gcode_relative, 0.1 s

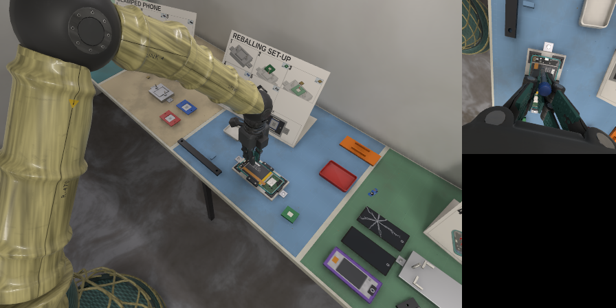R 726 -371 100, -1 0 -100, 91 -41 -1, 8. Base. Camera 218 -550 856, 52 26 -81, 44 -90 -1

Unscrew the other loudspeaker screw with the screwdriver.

G91 G1 X-0.8 Y3.1 Z0.2 A-0.3 B0.1 C-11.3 S5.6
